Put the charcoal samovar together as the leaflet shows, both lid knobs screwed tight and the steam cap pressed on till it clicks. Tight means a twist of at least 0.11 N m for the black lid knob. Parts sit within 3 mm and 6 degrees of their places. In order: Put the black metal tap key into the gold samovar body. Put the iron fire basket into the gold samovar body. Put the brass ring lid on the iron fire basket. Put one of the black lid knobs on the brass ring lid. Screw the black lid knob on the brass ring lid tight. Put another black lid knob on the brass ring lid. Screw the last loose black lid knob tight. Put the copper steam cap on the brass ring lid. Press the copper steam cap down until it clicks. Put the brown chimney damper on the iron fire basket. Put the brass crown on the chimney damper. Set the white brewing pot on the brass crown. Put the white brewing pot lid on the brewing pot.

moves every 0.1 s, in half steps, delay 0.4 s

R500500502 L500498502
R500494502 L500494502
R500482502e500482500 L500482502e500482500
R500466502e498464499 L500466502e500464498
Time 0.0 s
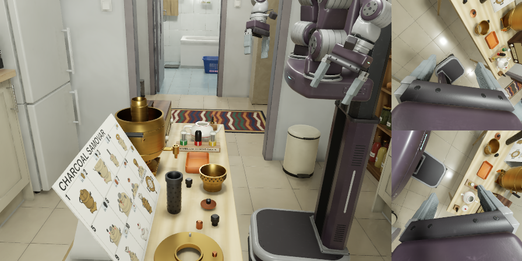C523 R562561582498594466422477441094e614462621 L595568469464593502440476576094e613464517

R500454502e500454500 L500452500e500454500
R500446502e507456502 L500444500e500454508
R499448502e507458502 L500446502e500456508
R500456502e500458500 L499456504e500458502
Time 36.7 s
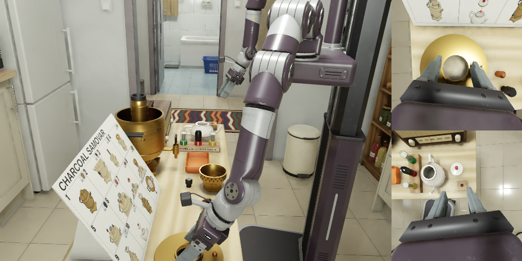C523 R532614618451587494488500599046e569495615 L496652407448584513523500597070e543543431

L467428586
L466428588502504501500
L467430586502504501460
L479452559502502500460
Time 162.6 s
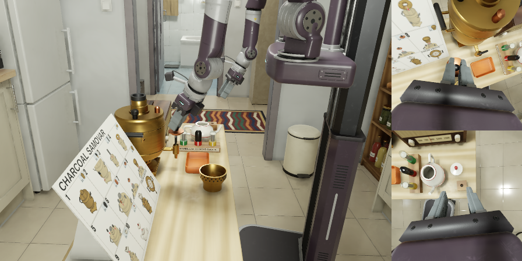C523 R532614619451587494488500599046e569495615 L481599492458587526552500586014e525480482

L443436555500512500500
L452452549500510502500
L460470538502508501500
L471488525502506501500
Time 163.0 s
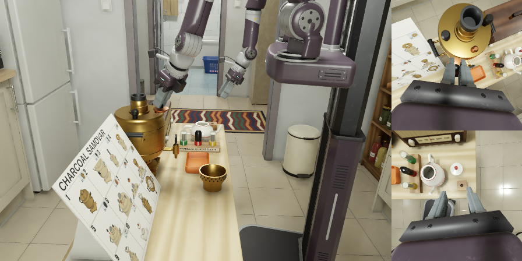C523 R532614619451587494488500599046e569495615 L468585504460587530559499581014e521470490

L481500515500504502500
L492504508
L497502505500502500500
hold
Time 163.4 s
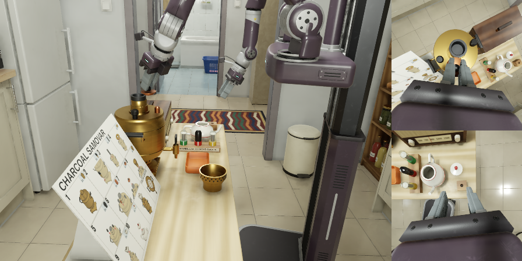C523 R532614619451587494488500599046e569495615 L458577513462587533564499577014e518468494

hold
hold
hold
hold
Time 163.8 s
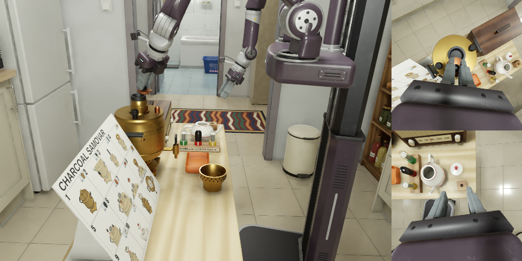C523 R532614619451587494488500599046e569495615 L455577515463587533566499575014e517469495

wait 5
L495500505
L487500513
L478502520500500502500
L474504521
L481506517
L492506508
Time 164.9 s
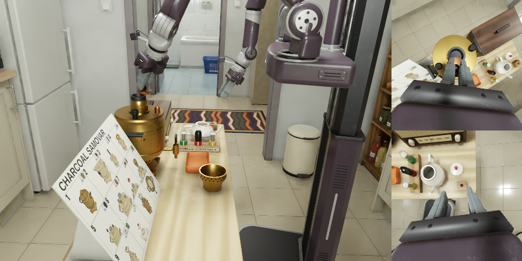C523 R532614619451587494488500599046e569495615 L454578516463587533566499575014e516470496

L499504502
L502500500
hold
hold
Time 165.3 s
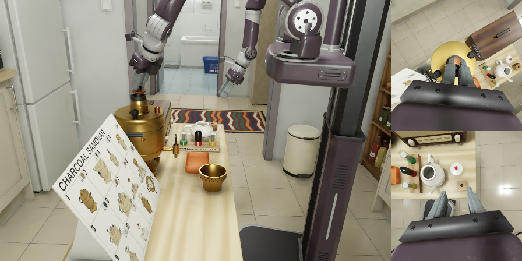C523 R532614619451587494488500599046e569495615 L450579520462586533566500575014e513472498

hold
L502502500
L502506500
L502508500
L501506498
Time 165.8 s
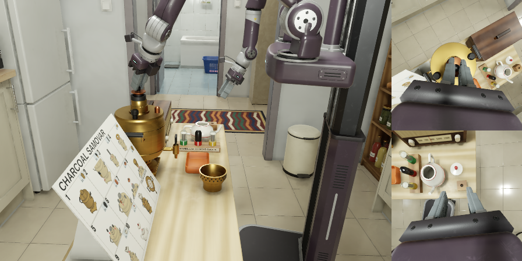C523 R532614619451587494488500599046e569495615 L450580520462586533566500575014e513473498

L501506498
L502506500
hold
L502500500
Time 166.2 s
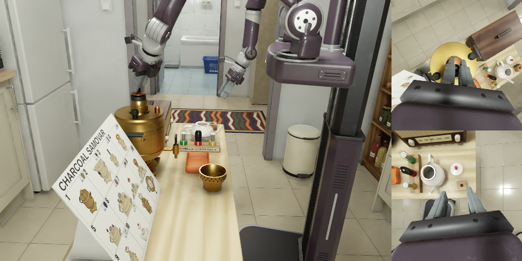C523 R532614619451587494488500599046e569495615 L450582520462586533566500575014e512474498

hold
hold
L502498500500500500514
hold
hold
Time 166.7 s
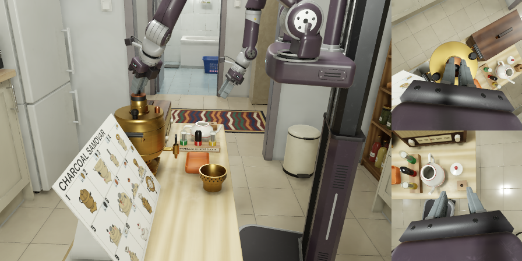C523 R532614619451587494488500599046e569495615 L449583520462586533566500575014e512475498

hold
hold
hold
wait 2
L502486500
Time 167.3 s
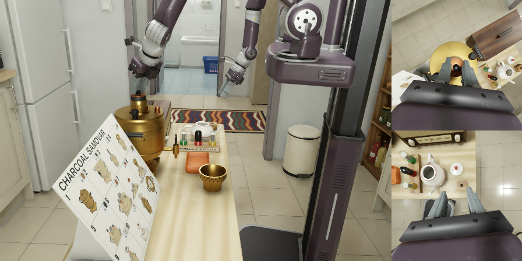C523 R532614619451587494488500599046e569495615 L449583520462586533566500575028e512475498

L505468497
L520446489
L538436477
L560456461
L577492453
L580532450
L575560451500498498500
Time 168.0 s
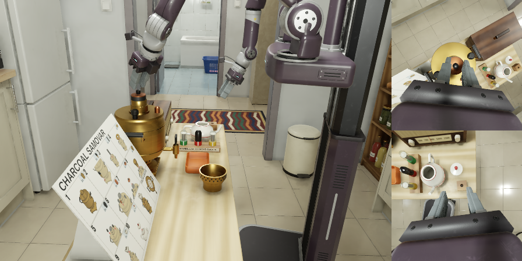C523 R532614619451587494488500599046e569495615 L452575519462586533566500575028e518467497

L571572454
L571572454
L571570454
L571570454
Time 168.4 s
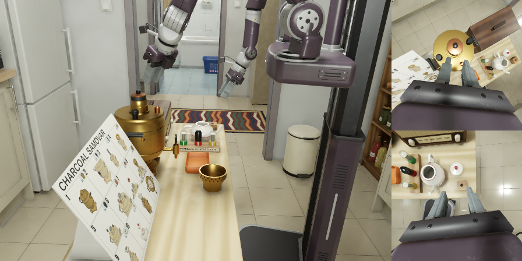C523 R532614619451587494488500599046e569495615 L468577508462586533565500576028e524466491

L571570454
L569570455498498499500e495552454
L570570456
L570570456
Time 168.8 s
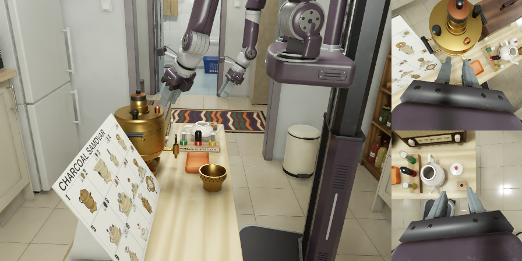C523 R532614619451587494488500599046e569495615 L481591499462586533565499576028e526476483

L569570455
L569568455498498500500
L565570455
L562572460498498499500
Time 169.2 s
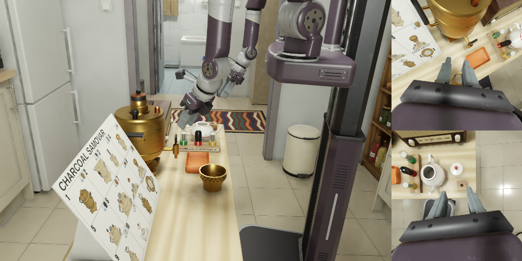C523 R532614619451587494488500599046e569495615 L496606490462587533565499576028e526488472

L545564473
L525554486
L509538494
L502526500
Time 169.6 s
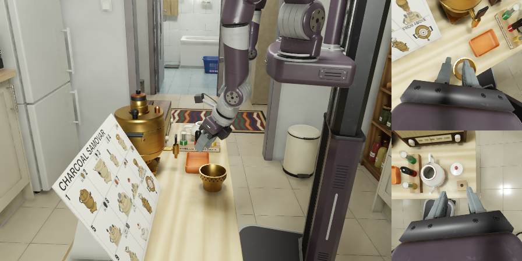C523 R532614619450587494488500599046e569495615 L510621481462586533564499577028e532503459

L499514502
L499508502
L498502500
hold
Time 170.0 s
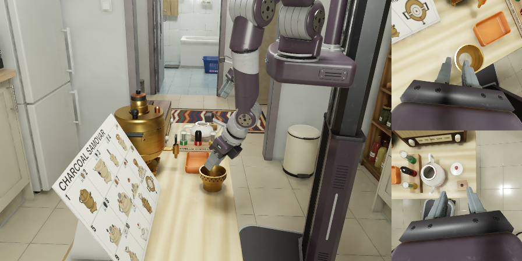C523 R532614618451587494488500599046e569495615 L515632478462587532564499577028e533512456

hold
hold
hold
hold
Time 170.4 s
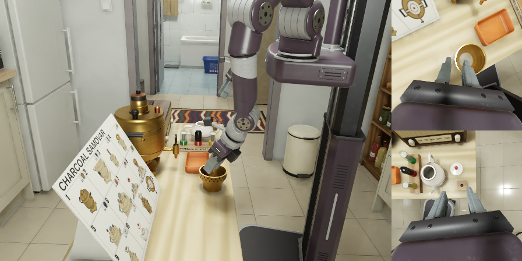C523 R532614618451587494488500599046e569495615 L514634478462587532564499577028e533514457

L500498502
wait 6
L495504505
L488512511
L483524516
L481532517498500500500
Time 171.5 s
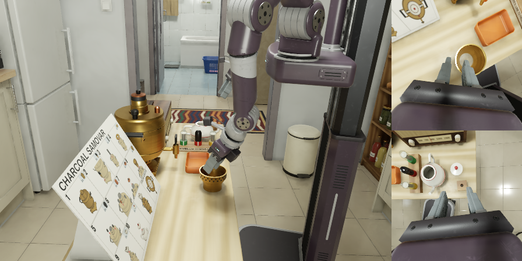C523 R532614618451587494488500599046e569495615 L514634478462587532564500577028e533513457

L486534512
L495532505
L500522500
L502512500
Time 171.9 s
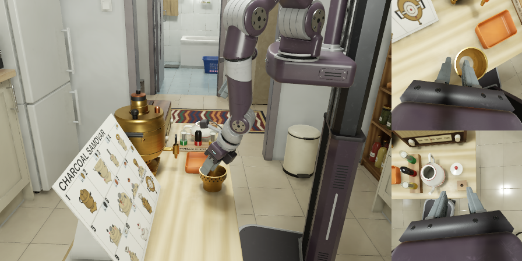C523 R532614619451587494488500599046e569495615 L511639481462587531564500577028e529518461

L502506500
hold
hold
L500498502500500500472
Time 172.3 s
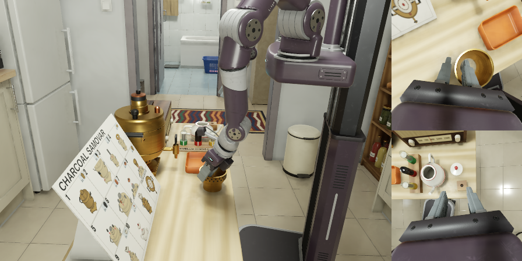C523 R532614618451587494488500599046e569495615 L510644482462587531564500577028e529524461

hold
L502498500
hold
hold
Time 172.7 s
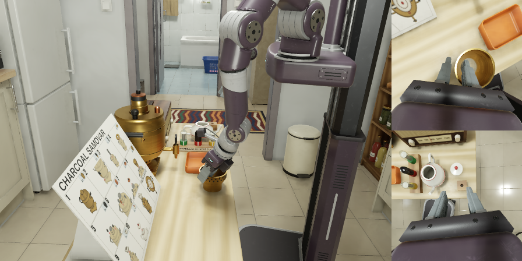C523 R532614619451587494488500599046e569495615 L510644482462587531564500577011e529524462

hold
L500484502
L499468502
L491444506
L481424509
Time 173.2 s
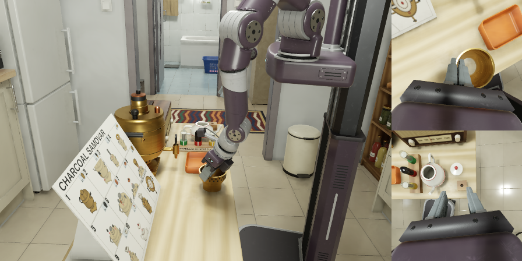C523 R532614618451587494488500599046e569495615 L510644482462587531564500577007e529524461

L473408515
L467402518
L458402520502502500500
L452406524
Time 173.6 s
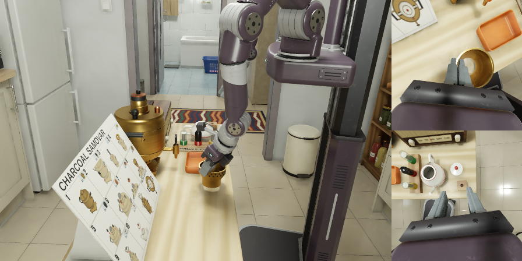C523 R532614618451587494488500599046e569495615 L508636483462587530563500577007e528513464

L444410526
L441412527
L437412528
L439414529502502501500
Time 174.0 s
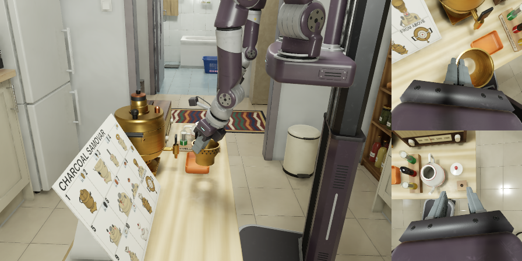C523 R532614619451587494488500599046e569495615 L499613487463588531564500577007e526493472

L439416529
L439416527
L439416527500502500500
L439416527
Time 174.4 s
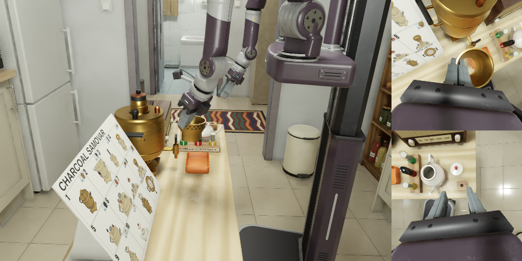C523 R532614619451587494488500599046e569495615 L486595493463587531564500577007e525477480

L441416527
L439416527
L439416527
L437420528
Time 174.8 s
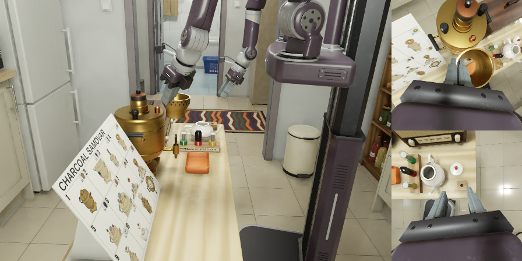C523 R532614619451587494488500599046e569495615 L474580498463588531565500576007e525464486

L429448529
L427484530502502500500
L438514525
L458530520
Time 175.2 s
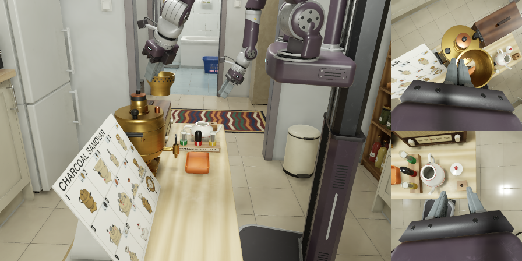C523 R532614619451587494488500599046e569495615 L460563504463588531565500576007e526457490

L477528514
L490520509
L495510505
L499506502
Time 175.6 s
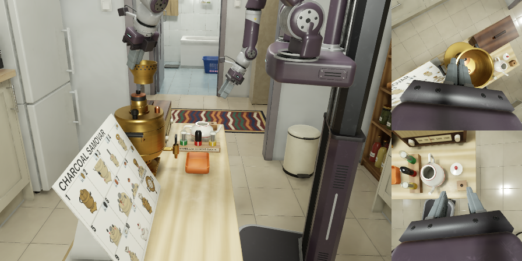C523 R532614619451587494488500599046e569495615 L446561510464588532566500575007e518463493

L500502500
hold
hold
hold
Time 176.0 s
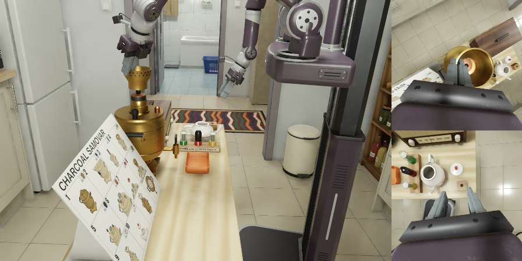C523 R532614619450587494488500599046e569495615 L443566512463587532566500575007e515466494

hold
hold
L504498499
hold
hold
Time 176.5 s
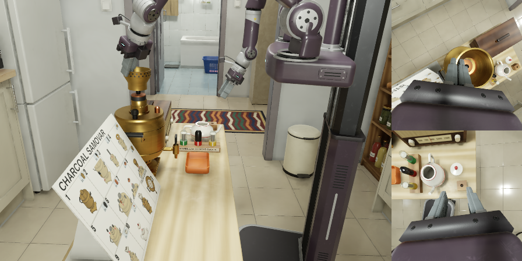C523 R532614619451587494488500599046e569495615 L443566512463587532566500575007e515467494

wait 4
L502508500501500498500
L502518500505500495500
L502520500
L502516500
L502506500
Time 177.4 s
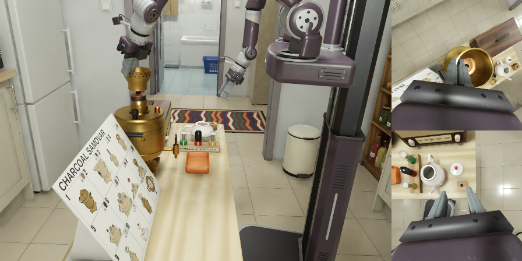C523 R532614619451587494488500599046e569495615 L443567512464588532566499575007e515467493

L504500499
hold
hold
hold
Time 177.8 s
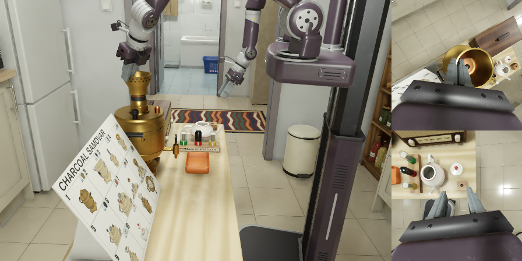C523 R532614619451587494488500599046e569495615 L443571512466588534566497575007e513470493

L502502500502500500500
L502506500
L502510500
L502510500
L502508500
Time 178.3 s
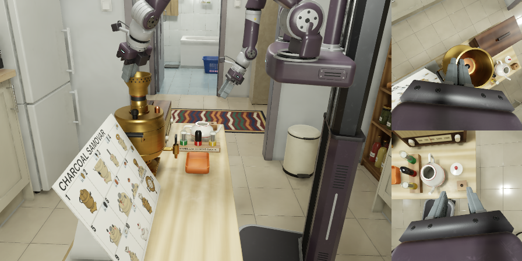C523 R532614619451587494488500599046e569495615 L443571512466588534566497575007e513470493

L502508500
L504508499
L504508499
L502508500
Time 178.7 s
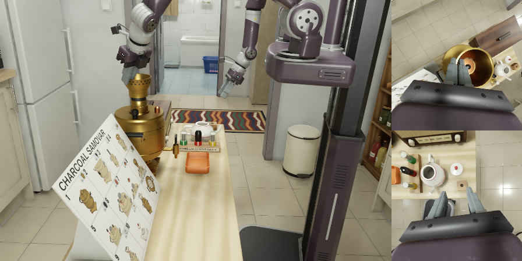C523 R532614619451587494488500599046e569495615 L443573512466587534566496575007e512471493

L502510500
L504510499
L504508499
L502508500
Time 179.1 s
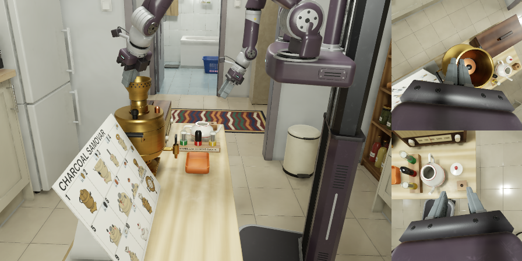C523 R532614619451587494488500599046e569495615 L443575512466587534566496575007e511473493

L502508500
L502508500
L502508500
L502510500
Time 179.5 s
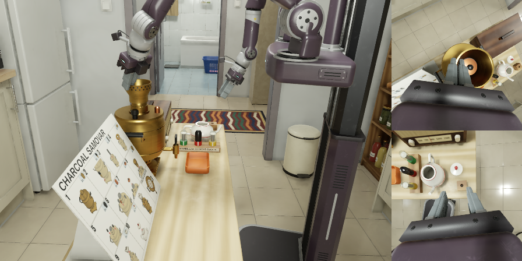C523 R532614619451587494488500599046e569495615 L444578512466587534566496575007e510474493

L504510499
hold
L502498500
hold
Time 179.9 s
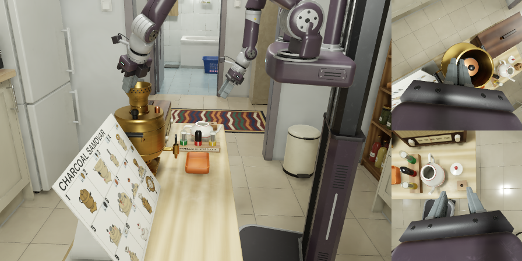C523 R532614619451587494488500599046e569495615 L443580512466587534566496575007e509476493

hold
hold
hold
hold
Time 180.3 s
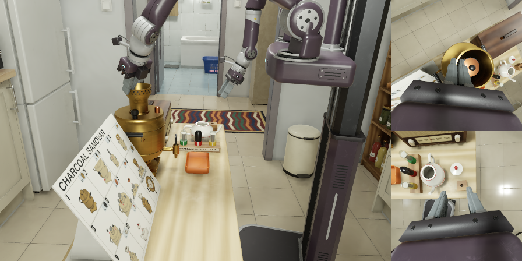C523 R532614619451587494488500599046e569495615 L443581512466587534566496575007e509476493

L502498501500500500512
hold
hold
hold
hold
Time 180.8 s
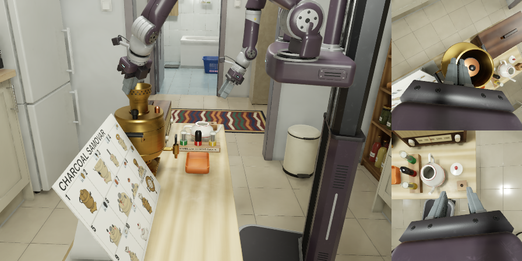C523 R532614619451587494488500599046e569495615 L443581512466588534566496575008e509476493

hold
L504484499
L504464501500500500540
L510438508500506500540
L519416518500512500540
L530404532500520500523
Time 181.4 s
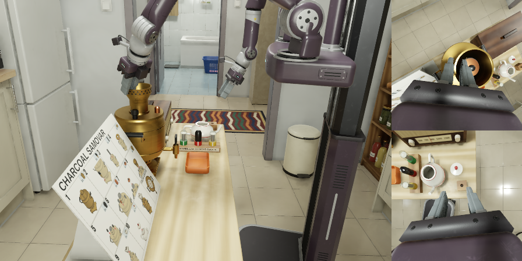C523 R532614619451587494488500599046e569495615 L444580512466587534566496575019e509476493

L541410544502526501500
L553444559502532501500
L565486573502534500500
L565528575502532500500
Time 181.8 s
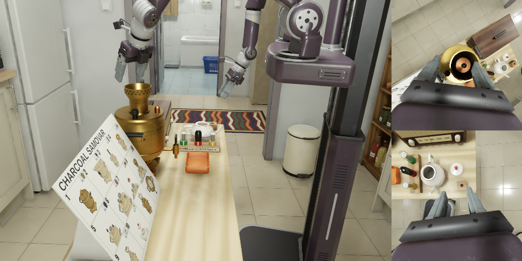C523 R532614619451587494488500599046e569495615 L447564516468587537571496570082e517465494

L562556569502530501500
L562570567502528501500
L561572566502526501500
L561572566502526501500
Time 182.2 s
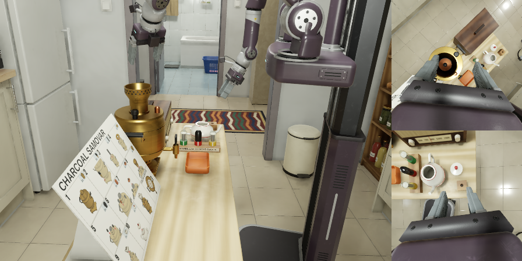C523 R532614619451587494488500599046e569495615 L459559529476587544585497552082e522460499

L561572566502526501500
L561570566502528501500
L561572566502528501500
L559572564502526501500
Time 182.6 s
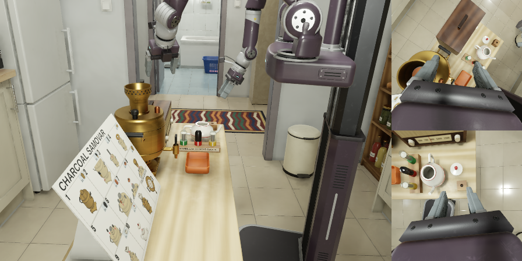C523 R532614619451587494488500599046e569495615 L471575544485586549594497534082e518467507

L561572564502526501500
L561572564502526501500
L561572564502526501500
L561572564502526501500
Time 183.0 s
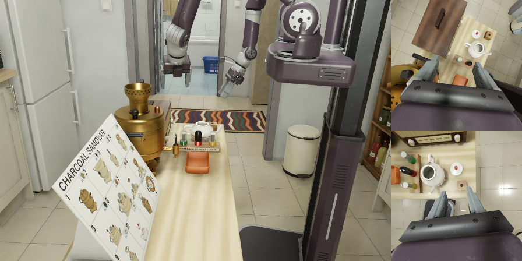C523 R532614619451587494488500599046e569495615 L483590558494585552599498515082e515477517

L561572564504526501500
L558572562504526501500
L553570559502524501500
L543562549502520501500
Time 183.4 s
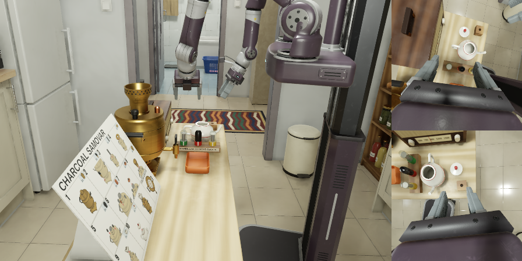C523 R532614619451587494488500599046e569495615 L496606571504585553600498496082e515491528

L531552536502516501500
L520536522502512501500
L512524514500508502500
L503514505
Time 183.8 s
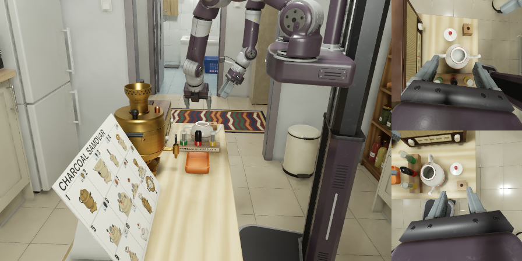C523 R532614619451587494488500599046e569495615 L507621584513584552598499479082e518505539

L502508501500502500500
hold
L502500500
hold
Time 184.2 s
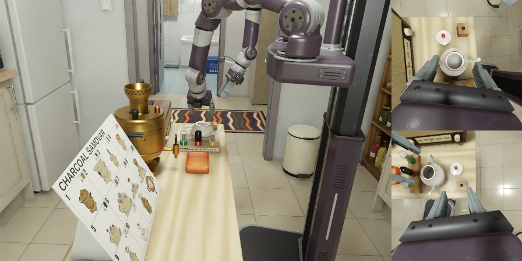C523 R532614619451587494488500599046e569495615 L510627588515584552596499472082e518512542

hold
hold
hold
L499498496
hold
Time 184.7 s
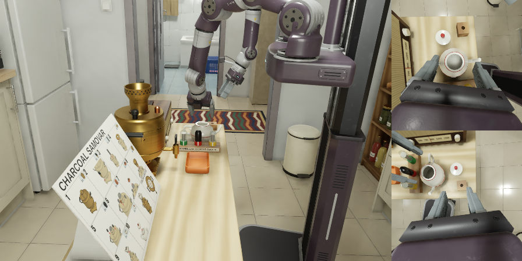C523 R532614619451587494488500599046e569495615 L510628588516584552596499472082e518513542

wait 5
L503512505
L505526513
L504540517502502501500
L505546519
L503538512
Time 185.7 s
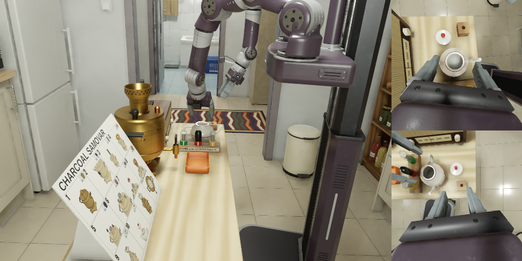C523 R532614619451587494488500599046e569495615 L509628588516584552596499472082e518514543

L503524503
L500510498
hold
hold
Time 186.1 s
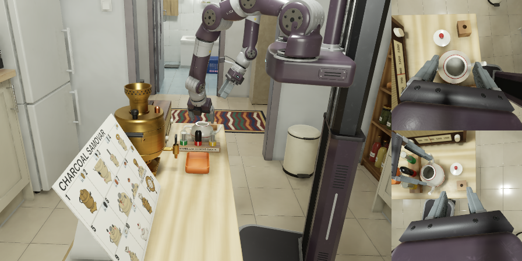C523 R532614619451587494488500599046e569495615 L510638592516584552596500471082e519523545

L502498500500500500460
L502498500500500500460
L501498498500500500460
L501500498500500500490
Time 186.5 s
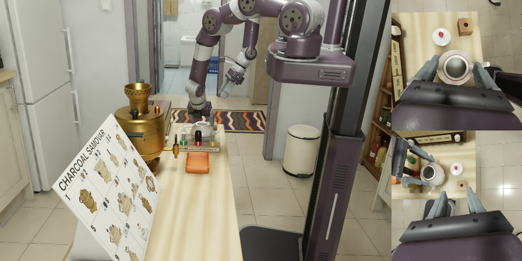C523 R532614619451587494488500599046e569495615 L510639592516584552596500471082e519525545

L502500500500500500490
L502500500500500500490
hold
hold
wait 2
